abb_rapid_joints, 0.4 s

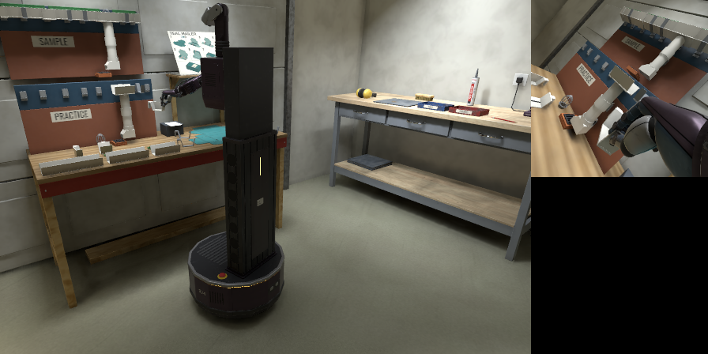R joints 96 38 -118 110 5 -47 103, 592 -54 982, 48 16 -86, 81 29 51, 0, tips 13 33 103, 20 42 105, 5 43 105, -8 36 47, -18 35 42. Torso joints 671. Base. Camera -1097 1161 1301, 57 -74 -36, -79 -61 1
MoveAbsJ [96.4,38.5,-118.3,109.8,4.9,-47.3,102.8], vmax, fine, tool0;
g_MoveTo 0.0;
Set_thumb [12.5,32.9,103.3];
Set_index [20.0,41.8,105.4];
Set_middle [5.3,42.8,105.0];
Set_ring [-8.2,35.9,46.8];
Set_little [-18.4,35.3,42.5];
Set_torso [670.8];
Set_base [0.0,0.0,0.0];

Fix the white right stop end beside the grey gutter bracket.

MoveAbsJ [104.8,31.5,-115.3,109.8,21.6,-66.9,103.2], vmax, fine, tool0;
Set_thumb [22.3,76.9,67.2];
Set_index [11.0,15.9,88.2];
Set_middle [2.3,17.8,85.1];
Set_ring [-8.2,36.1,46.6];
Set_little [-18.1,35.3,42.5];
Set_base [0.2,-0.2,0.0];
